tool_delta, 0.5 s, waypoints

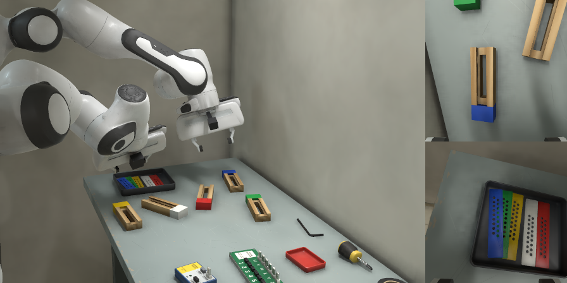R -225 497 1386, -13 83 55, 86 -18 48, 70. L 11 475 1509, 26 95 -19, -96 23 -16, 80. Camera 596, 0 30 95, 100 -1 0

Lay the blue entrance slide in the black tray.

R497491470496495499510 L500500500
